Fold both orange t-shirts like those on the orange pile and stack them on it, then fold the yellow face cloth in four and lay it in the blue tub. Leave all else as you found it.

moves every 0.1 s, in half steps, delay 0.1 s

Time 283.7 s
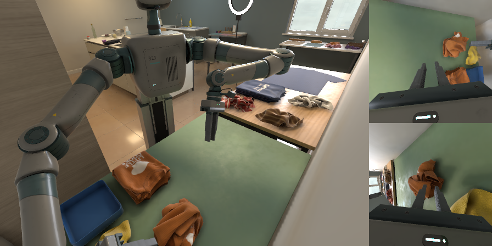C535 R470656304564564542447577465019e391580347 L524623393489588453438457434029e609557457

R512510530
R515514531
R519516531
R523520526
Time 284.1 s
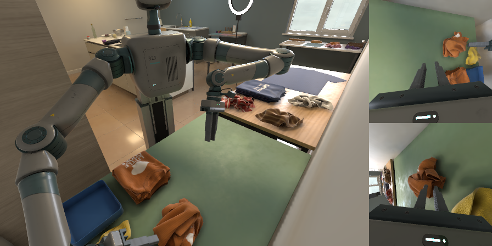C535 R471658308564564542447577465020e389581348 L524623393489588453438457435029e609557457

R524520523
R524518519
R521514513
R514510508
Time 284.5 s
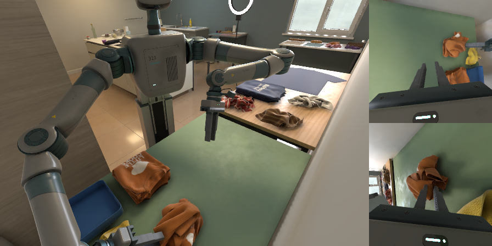C535 R475662312564564542447577465020e389583349 L524623393489588453438457434029e609557457

R507504505
hold
hold
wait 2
R499498503498500501494
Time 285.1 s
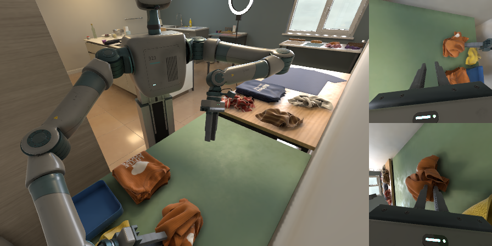C535 R477663312564564542447577465020e390584349 L524623393489588453438457435029e609557457

hold
R499496503500500500497
R500496504500500500493
R502496504500500500494
